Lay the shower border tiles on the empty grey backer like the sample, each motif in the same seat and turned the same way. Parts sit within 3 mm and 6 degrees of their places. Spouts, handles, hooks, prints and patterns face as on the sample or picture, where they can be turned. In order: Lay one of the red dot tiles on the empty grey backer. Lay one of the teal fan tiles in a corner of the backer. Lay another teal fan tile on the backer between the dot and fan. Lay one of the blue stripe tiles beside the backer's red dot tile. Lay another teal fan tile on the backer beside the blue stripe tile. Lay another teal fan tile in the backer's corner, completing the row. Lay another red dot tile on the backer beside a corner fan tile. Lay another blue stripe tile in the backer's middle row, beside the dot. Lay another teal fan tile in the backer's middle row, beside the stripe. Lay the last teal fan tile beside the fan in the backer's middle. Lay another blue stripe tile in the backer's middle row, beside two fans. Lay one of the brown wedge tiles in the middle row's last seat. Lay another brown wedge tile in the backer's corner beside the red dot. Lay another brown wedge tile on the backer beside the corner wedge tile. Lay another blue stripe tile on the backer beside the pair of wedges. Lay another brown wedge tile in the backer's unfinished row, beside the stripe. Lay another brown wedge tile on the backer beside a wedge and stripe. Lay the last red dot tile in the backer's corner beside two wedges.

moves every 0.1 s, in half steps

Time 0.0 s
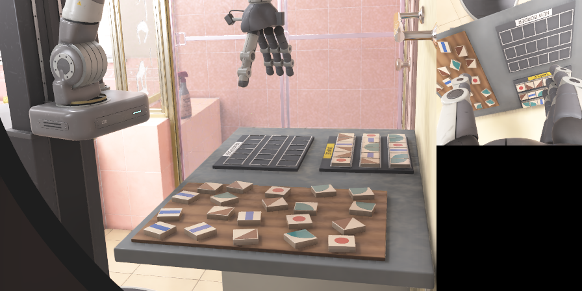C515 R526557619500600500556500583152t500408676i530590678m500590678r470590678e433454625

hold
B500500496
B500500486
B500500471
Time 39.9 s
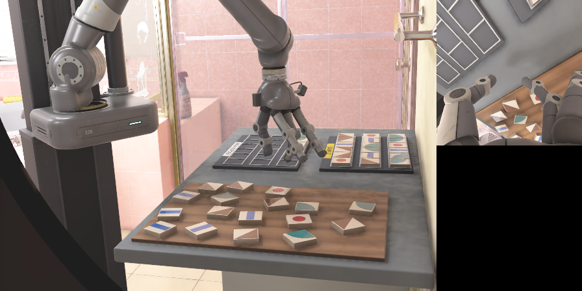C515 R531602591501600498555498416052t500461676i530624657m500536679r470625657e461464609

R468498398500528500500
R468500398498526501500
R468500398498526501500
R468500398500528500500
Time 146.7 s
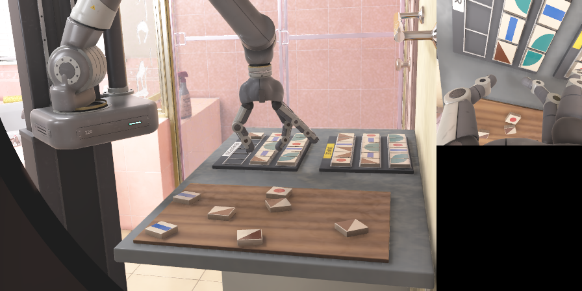C515 R525602607502600500600498497052t500461676i530622659m500537678r470625656e455461607

R504500394500492500500
R501500393500492500500
R501500393498492501500
R502500394498492501500
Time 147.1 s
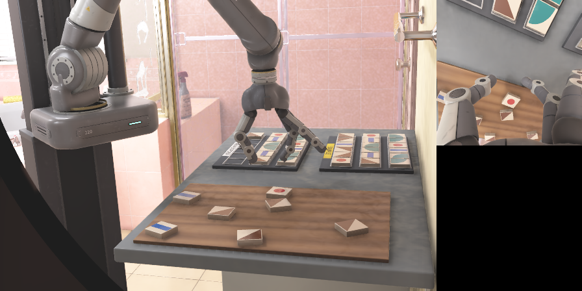C515 R526602583502600500600498503052t500461676i530622659m500537678r470625656e456463597

R502500394500492500500
R503498392499492498500
R504502394499492498500
R503504396500490500500
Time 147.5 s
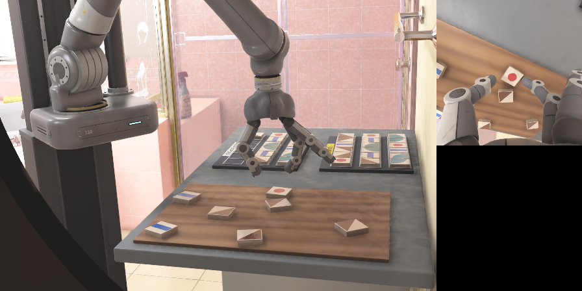C515 R526602560502600501599498510052t500461676i530622659m500537678r470625656e456466586

R502508399498490501500
R501512406497492499500
R501518430499494498500
R500524460500496500500
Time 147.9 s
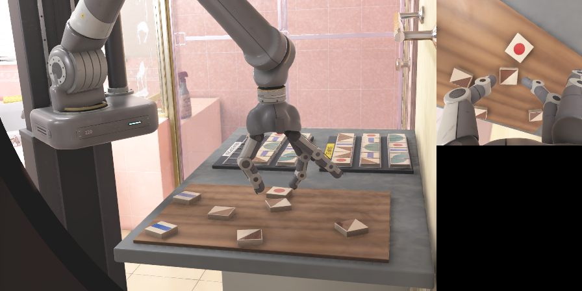C515 R527605543502600501599498516052t500461676i530622659m500537678r470625656e458471576

R501520484
R500510496497498499500
hold
hold
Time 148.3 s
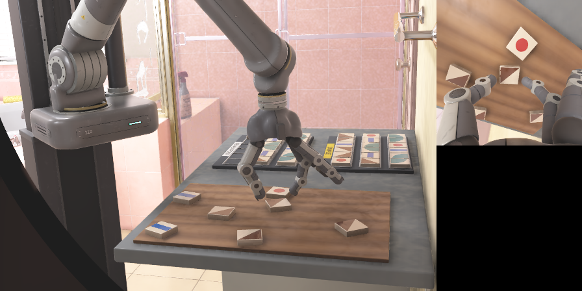C515 R527608541502600500598498517052t500461676i530622659m500537678r470625656e459473574

hold
hold
hold
R501500502
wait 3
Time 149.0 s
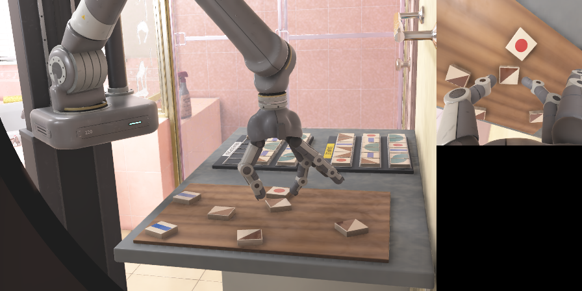C515 R527608541502600500598498517052t500461676i530622659m500537678r470625656e459473574

R500508500
R499516498500502500500
R501520497
R502518499
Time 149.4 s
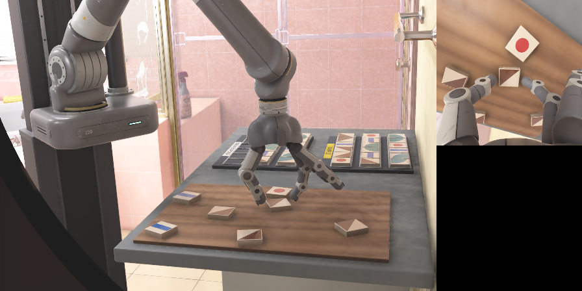C515 R527610541502600500599498516052t500461676i530622659m500537678r470625656e461474573

R500514500
R498512501
R498508501
R500504500
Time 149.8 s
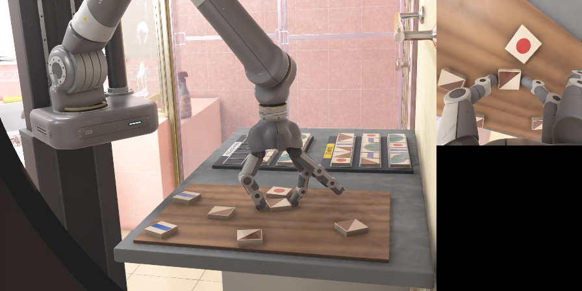C515 R527613541502600500599498516052t500461676i530622659m500537678r470625656e462476573

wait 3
Rt500503500i500503497m500496500
Rt500505500m500494500
hold
Rt500505500i500503497m500495500
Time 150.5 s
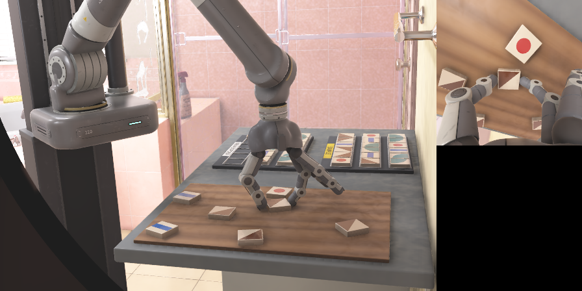C515 R527613541502600500599498516046t500464676i530622660m500532678r470625656e462476573

Rt500505500
Rt500502500i500503497m500496499r500499501
R500500500t500504499i500499500m500493498r500493506
R500488500i500497502
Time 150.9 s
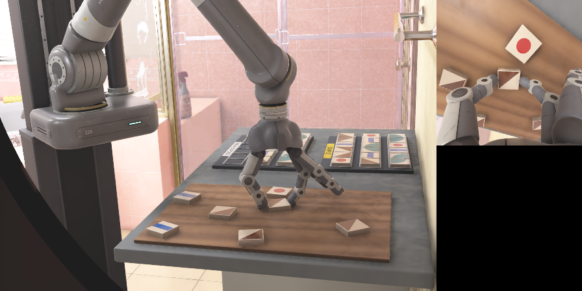C515 R527613541502600500599498517043t500465676i530620661m500531678r470624658e462476573

R499472503t500505499i500496503m500492498r500493506
R499458525i500499501r500492506
R498452555500504500500i500501499r500492506
R498462581500506500500r500493505
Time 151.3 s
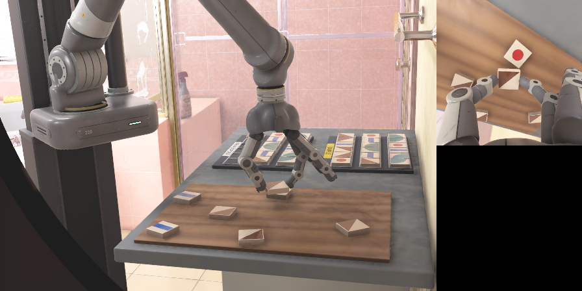C515 R527604549503600500599497515043t500465676i530614666m500531678r470613666e458470578

R495476598501508502500i500500499r500494504e489470559
R494490605501510502500i500497502e493474559
R496496609500510500500i500494504r500496502
R493498608500510500500i500493504m500493499r500497502
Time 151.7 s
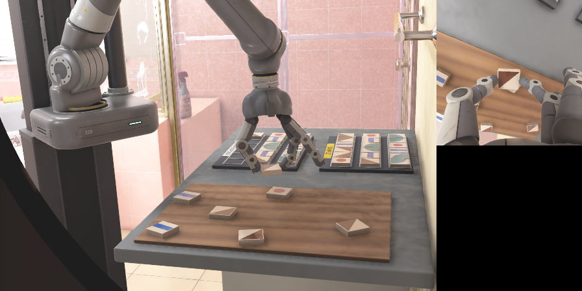C515 R525602572503600499600498507043t500465676i530610668m500531678r470607670e456464590

R494498605503510501500
R495500607503508501500
R495500607500508500500
R493500608500510500500
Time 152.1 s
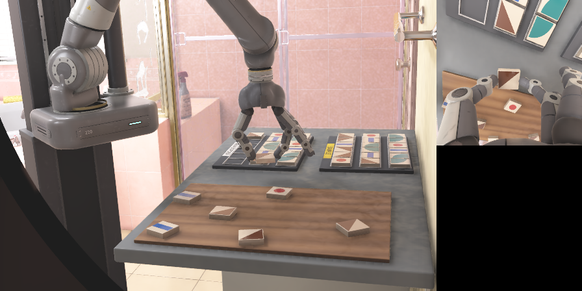C515 R524602596502600499600498500043t500465676i530606670m500531679r470606671e455461600

R495498607503510501500
R496500606503510501500
R495500607500510500500
R493500608500508500500
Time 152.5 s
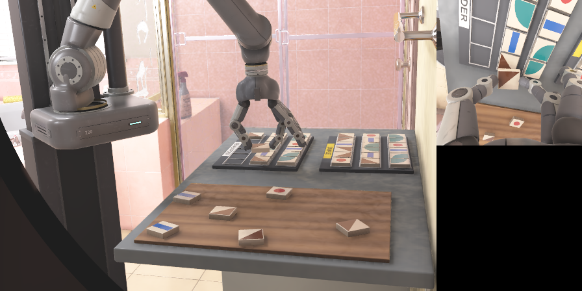C515 R523602617502600500600498493043t500465676i530606670m500531679r470606671e454460610

R493500608502508499500
R494500605502510499500
R495500607500510500500
R495500607501508502500
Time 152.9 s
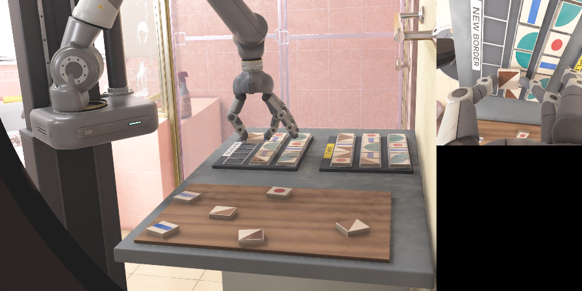C515 R521602644502600499599498485043t500465676i530606670m500531679r470606671e455461619

R496500606502508499500
R496502605502510499500
R494504605502510499500
R495512598500510500500
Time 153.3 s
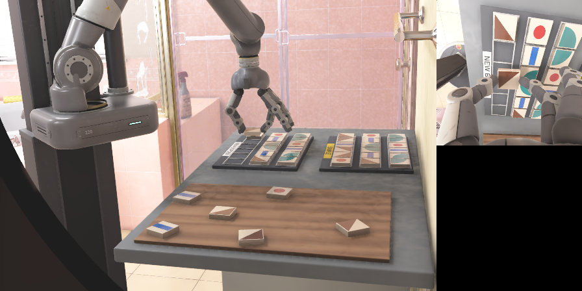C515 R520603667502600500597498478043t500465676i530606670m500531679r470606671e458464629

R493520586500508500500
R497526557502506499500
R498526528502504499500
R499516507
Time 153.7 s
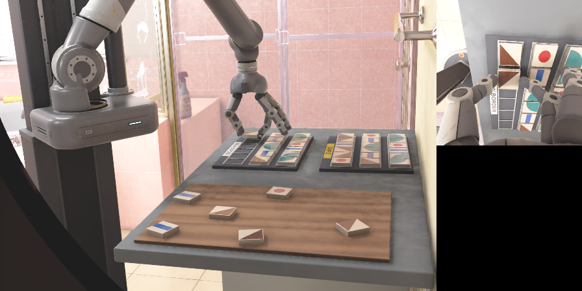C515 R519609677502600499596498473043t500465676i530606670m500531679r470606671e462468637

hold
hold
hold
R500500500500502500500
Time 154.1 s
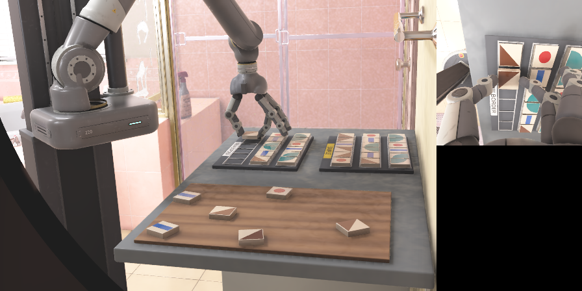C515 R519609677502600500596498473043t500465676i530606670m500531679r470606671e462468637

R500502500
R501504497
R501508497
R502512499
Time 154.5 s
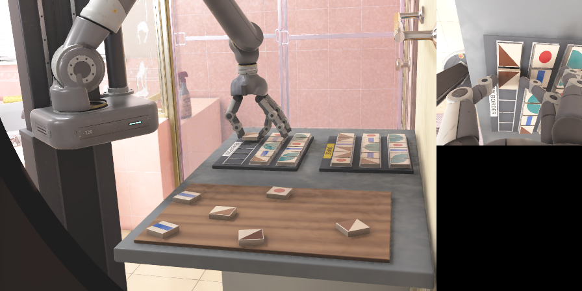C515 R519610677502600499596498472043t500465676i530606670m500531679r470606671e463469638

R500514500
R500512500
R499508498
R500504500
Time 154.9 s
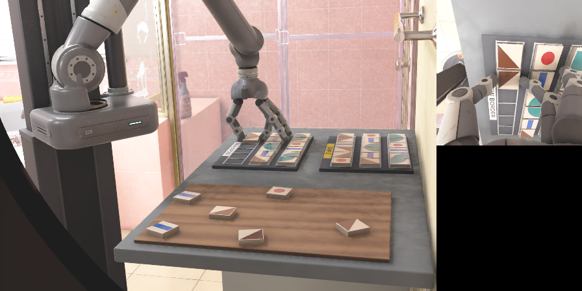C515 R519613677502600499596498472043t500465676i530606670m500531679r470606671e464470638

R500502500
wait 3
Rt500504499i500499501m500494498
Rt500502500m500498500
Rt500499500i500500499m500501500
Rt500498500i500500499m500502500
Rt500496500i500501499m500503500
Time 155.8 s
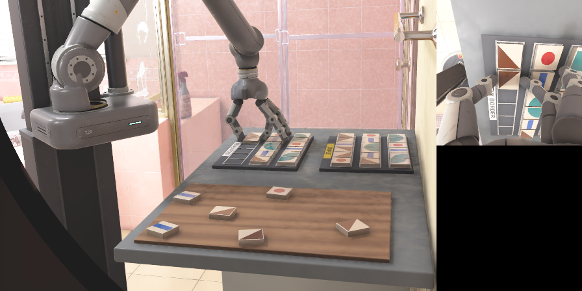C515 R520613677502600499596498472046t500464676i530605670m500533679r470606671e464470638

Rt500495500i500501500m500504500
hold
Rt500496500
Rt500498500
hold
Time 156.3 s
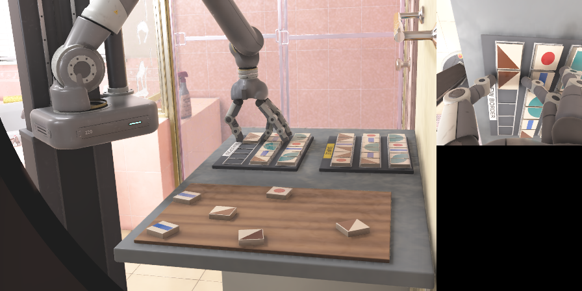C515 R519613677502600499596498472053t500459676i530606670m500536679r470606671e464470638

hold
R500496500
R500484500
R497470495t500502500i500507496m500501500r500507495
R488460470i500512492r500512491
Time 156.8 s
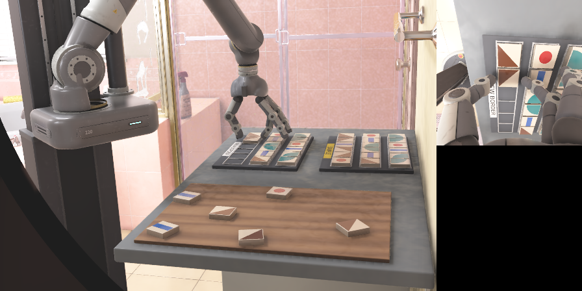C515 R520610677502600499596498472054t500459676i530606670m500536679r470606671e462469637

R476458443500502500500i500513491m500501499r500514490
R469468419500506500500i500511491r500512491
R465482406500508500500i500508494r500508494
R463492402499506503500i500505496
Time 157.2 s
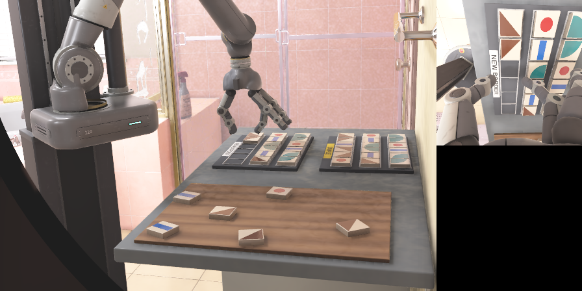C515 R513603661503600500595497469053t500461676i530622659m500537678r470622659e453461628

R464496400499506503500r500502498
R464498400498508501500
R461500399498508501500
R462500400500508500500r500503497
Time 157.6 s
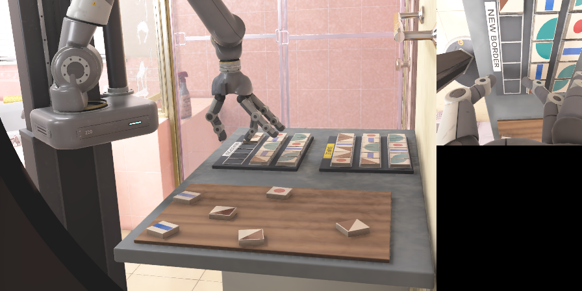C515 R505602638502600499593498464053t500461676i530624657m500537678r470622660e445456619

R464500400500506500500
R462500400498506501500i500501499
R462500400498508501500
R464498400498508501500
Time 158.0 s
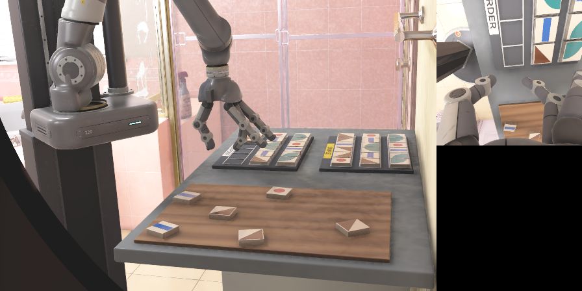C515 R497602616503600500591497459053t500461676i530625657m500537678r470622660e437453613

R464498400498506501500r500504496
R461500399498508501500
R462500400498508501500
R464500400498506501500r500503497
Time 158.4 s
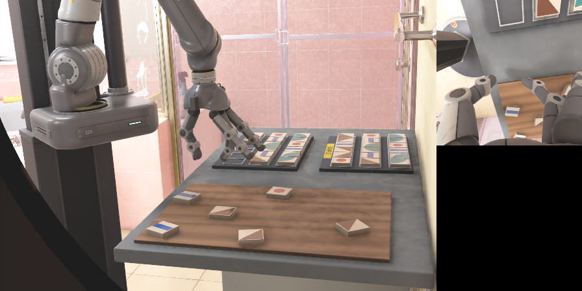C515 R489602594502600499589497454053t500461676i530625657m500537678r470622660e432452608

R464500400498506501500
R462502400498508501500r500503497
R463506402498508501500
R466512408498508501500
